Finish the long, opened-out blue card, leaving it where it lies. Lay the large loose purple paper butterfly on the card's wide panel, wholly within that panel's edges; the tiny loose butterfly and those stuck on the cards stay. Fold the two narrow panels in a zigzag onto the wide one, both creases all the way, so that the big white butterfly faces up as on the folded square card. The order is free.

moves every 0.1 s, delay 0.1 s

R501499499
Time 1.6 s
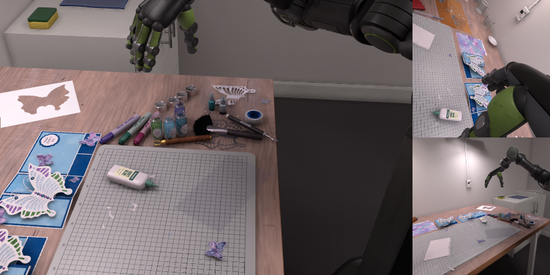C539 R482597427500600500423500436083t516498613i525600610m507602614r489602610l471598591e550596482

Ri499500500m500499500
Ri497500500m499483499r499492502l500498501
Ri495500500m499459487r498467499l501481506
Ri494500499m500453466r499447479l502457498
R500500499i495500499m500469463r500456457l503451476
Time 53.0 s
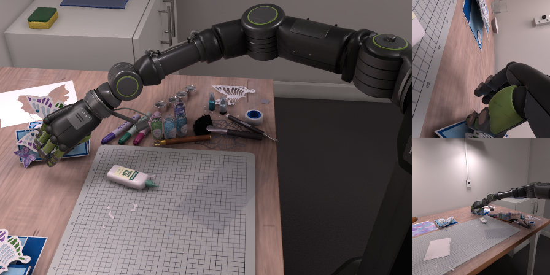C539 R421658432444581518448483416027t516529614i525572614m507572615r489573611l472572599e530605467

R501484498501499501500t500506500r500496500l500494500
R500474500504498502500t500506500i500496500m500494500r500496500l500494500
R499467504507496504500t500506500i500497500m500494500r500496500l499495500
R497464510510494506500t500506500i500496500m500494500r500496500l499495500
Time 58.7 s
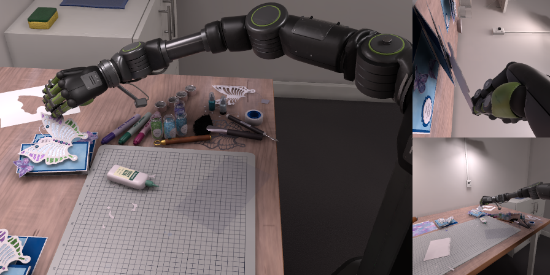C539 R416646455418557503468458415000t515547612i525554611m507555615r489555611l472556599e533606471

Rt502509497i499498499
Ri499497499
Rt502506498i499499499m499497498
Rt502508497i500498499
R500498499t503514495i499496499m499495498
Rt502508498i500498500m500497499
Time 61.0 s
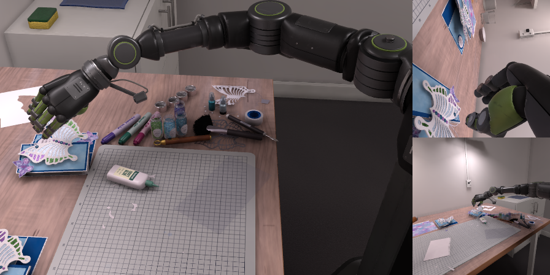C539 R421645434440579515456483412028t516528613i525571614m506572615r489572611l472573599e531604469

R503520495
R502514498
R503510500499500500500
R503508501498500501500
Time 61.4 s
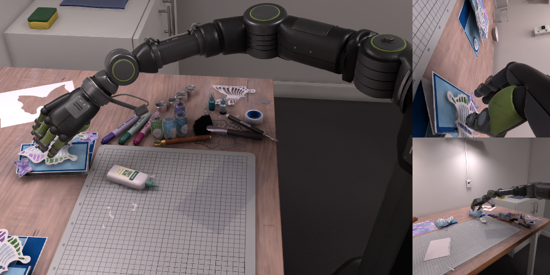C539 R422653432444581516454486412028t516528613i525571614m506572615r489572611l472573599e530605468

R502508502
R502507502
R502506501
R502504502499501501500
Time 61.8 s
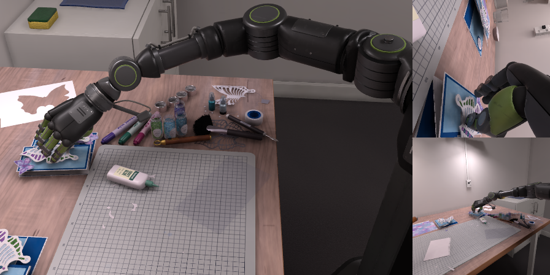C539 R422656433443581515455484412028t516528613i525571614m506572615r489572611l472573599e531606468

R502502502
R502502501499500500500
hold
hold
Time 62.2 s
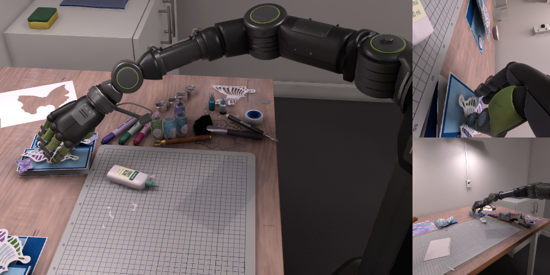C539 R423658434443581514454483413027t516529613i525571614m506572615r489572611l472573599e531606469

Rt501498501
hold
R501500499
R501495499
R501488499t502495501i500503500m500502500r500502500l500503500
R506476499t501490500i500509500m500508500r500508500l500507499
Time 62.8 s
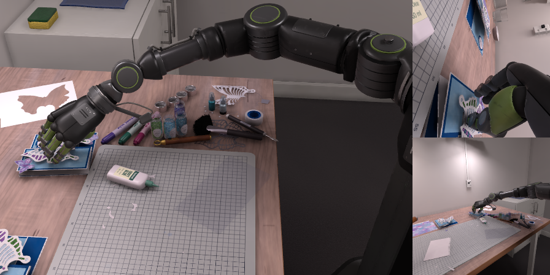C539 R423657434443581514454483413028t516528613i525571614m506573615r489573611l472574599e531605469

R512467499500500499500t500487500i500514500m500513500r500513500l500511497
R520460500500500497500t499484500i500518499m500516500r500514500l500514496
R525459501500499495500t499483499i500517497m500517499r500518500l500514495
R530460501500499493500t500482499i500516496m500516499r500515500l499515494
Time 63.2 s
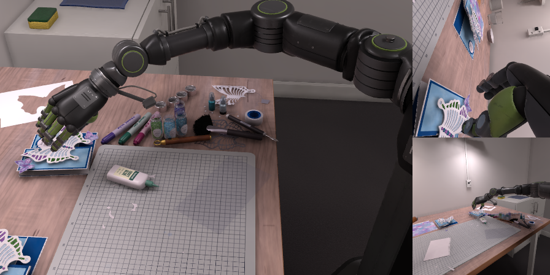C539 R428643434445582514454484413058t516513614i525587613m506588615r489587611l472585596e537603475

R533462501500499491500t500488500m500512500r500510499
R536465500500499489500t500493500
R537468500500499489500r500503499
R536473501500499489500
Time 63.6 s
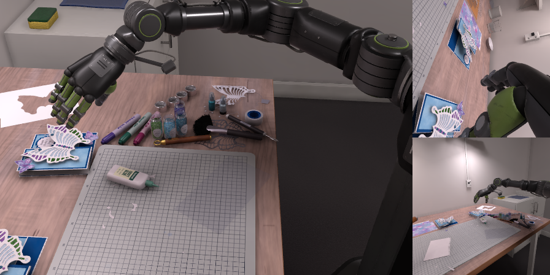C539 R442629434456589513453490412083t516498613i525597611m506602615r489600611l471596592e543603480

R532478501500499490500
R524485500500499492500
R515491499500499494500
R507496499
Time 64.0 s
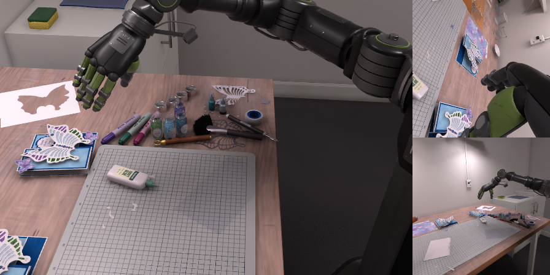C539 R454621435466593513453496412083t516498613i525598610m506602615r489602610l471596592e545603481

hold
hold
R501499499
hold
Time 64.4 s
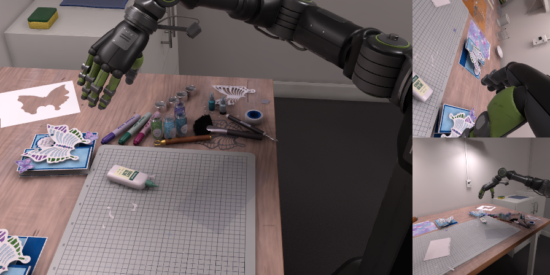C539 R455620435468594513454497411083t516498613i525598610m506602615r489602610l471596592e545603481

hold
hold
hold
hold
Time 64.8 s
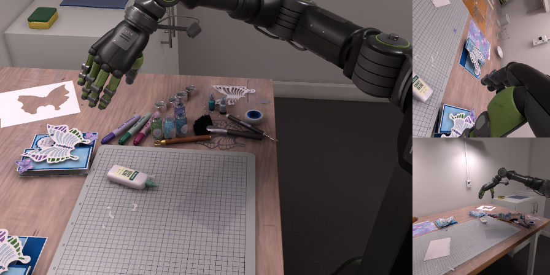C539 R455620435468594513454497411083t516498613i525598610m506602615r489602610l471596592e545603481

hold
hold
hold
hold
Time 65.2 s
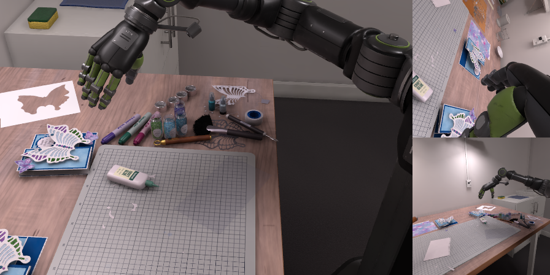C539 R455620435468594513454497411083t516498613i525598610m506602615r489602610l471596592e545603481

done
